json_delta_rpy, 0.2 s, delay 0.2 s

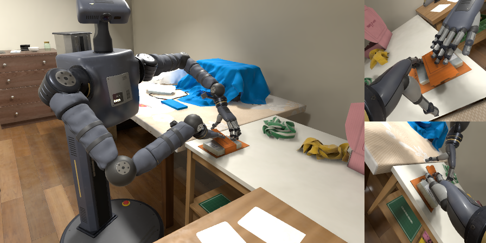R 425 178 769, 10 15 -98, 1 99 16, 32, tips 55 103 75, 28 146 90, 4 154 101, -17 145 97, -40 123 85. L 433 343 786, -7 -18 -98, -90 44 -2, 96, tips 15 26 115, 21 -119 116, 4 -120 117, -13 -120 114, -28 -117 93. Base. Camera 795 -741 1310, -44 82 -38, 88 48 2

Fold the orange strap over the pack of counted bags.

{"right": {"grip": 0.32, "index": {"index_x": 0.0, "index_y": -0.9, "index_z": 1.0}}, "left": {"position": {"x": 7.1, "y": -19.2, "z": 5.7}, "rotation": {"roll": 2.3, "pitch": -2.6, "yaw": 0.5}, "middle": {"middle_x": 0.0, "middle_y": -0.6, "middle_z": -1.4}}}
